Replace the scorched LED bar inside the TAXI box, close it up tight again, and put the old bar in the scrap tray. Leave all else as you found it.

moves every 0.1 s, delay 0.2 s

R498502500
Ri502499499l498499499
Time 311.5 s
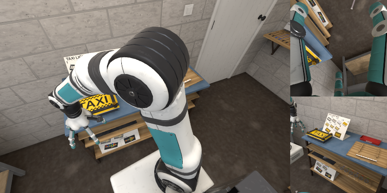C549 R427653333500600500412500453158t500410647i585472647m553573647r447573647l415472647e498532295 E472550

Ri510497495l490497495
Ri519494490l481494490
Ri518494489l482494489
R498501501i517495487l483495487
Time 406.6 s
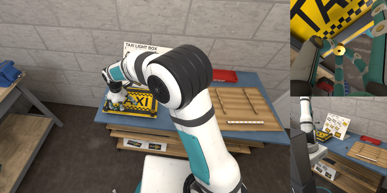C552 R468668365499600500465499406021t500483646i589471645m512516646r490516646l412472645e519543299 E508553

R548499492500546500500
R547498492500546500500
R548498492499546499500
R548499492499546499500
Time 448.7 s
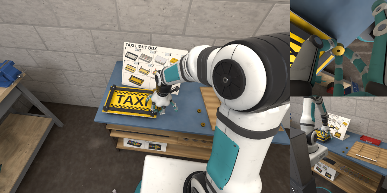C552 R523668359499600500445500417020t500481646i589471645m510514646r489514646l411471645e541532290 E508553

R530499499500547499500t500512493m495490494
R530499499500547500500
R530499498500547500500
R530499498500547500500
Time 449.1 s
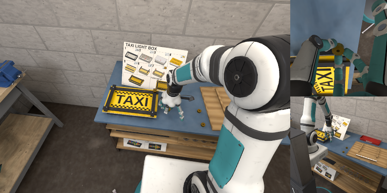C552 R536668359499600500404500472020t500481646i589471645m510514646r489514646l411471645e545532289 E508553

R530499499500547500500
R530499499499547500500
R530499499499547499500
R530499499500547499500
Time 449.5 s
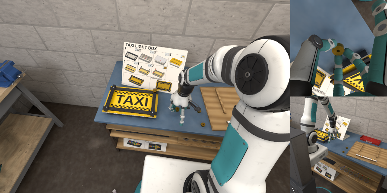C552 R549668359499600500409499541020t500481646i589471645m510514646r489514646l411471645e549532289 E508553

R530500499500547500500
R529501499500547500500
R528503499500546500500
R527505499500546499500
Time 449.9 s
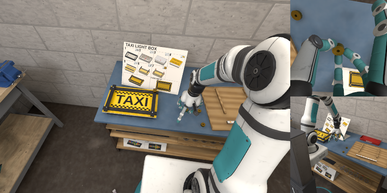C552 R561668359499600500457500590020t500481646i589471645m510514646r489514646l411471645e553532289 E508553

R526508498500547499500
R524511498500547500500r507492495
R522514499500547500500
R521517499500547500500
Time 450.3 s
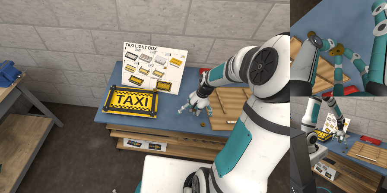C552 R572672359499600500524500597020t500481646i589471645m510514646r489514646l411471645e557534292 E508553

R520519499500547500500
R520521499500547500500
R519522499500547500500
R518522499500546499500
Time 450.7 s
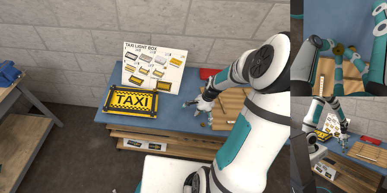C552 R580681359499600500581501558020t500482646i589471645m511514646r490515646l411471645e562538299 E508553

R515519498500539499500
R511517498500530500500
R507513499501517500500
R503510499501506500500m494491495r505492496
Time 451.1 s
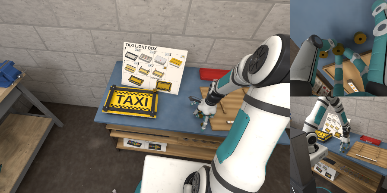C552 R587690358499600500600501504020t500482646i589471645m511514646r490515646l411471645e567542305 E508553

R500505499
hold
R500500499500500500500
hold
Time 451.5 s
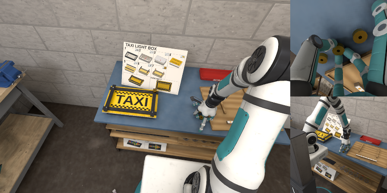C552 R587692359499600500600501498020t500482646i589471645m511514646r490515646l411471645e568544307 E508553

Rt500509495m495493496r504494496
Rt500503499m498498499r501498499
Rt500499500m500501500r500501500
Rm501501500r500501500
Rt500499500r500501500
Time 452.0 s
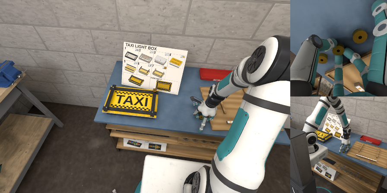C552 R587692359499600500600501498022t500480646i589471645m511515646r489515646l411471645e568544307 E508553

Rm501501500r499501500
Rt500497500m502503500r498503500
Rt500495500m503504500r497504500
Rt500494500m503504500r497505500
Rm503504500r497504500
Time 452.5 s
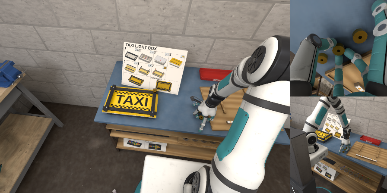C552 R587692358499600500600501498027t500478646i589471645m513517646r488517646l411471645e568544307 E508553

R500499499t500497500r498503501
R499492500
R496482501i523492484l476492484
R487471506t500505498i521493487m497497499r502496498l478493486
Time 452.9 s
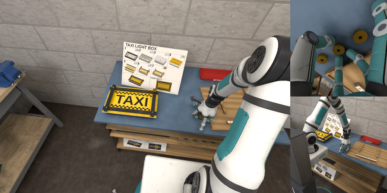C552 R587691358499600500600501499036t500473646i589471645m515521646r485521646l411471645e568543306 E508553

R477463512500499500500t500511496i510497494m495493497r505492496l490497494
R468458518t500500501i507498494m500500501r500500501l493498494
R463458520499499500500t500499501i504499497m500500501r500500501l496499497
R459467522499498500500t500495503i505498495m502503502r497504502l495498495
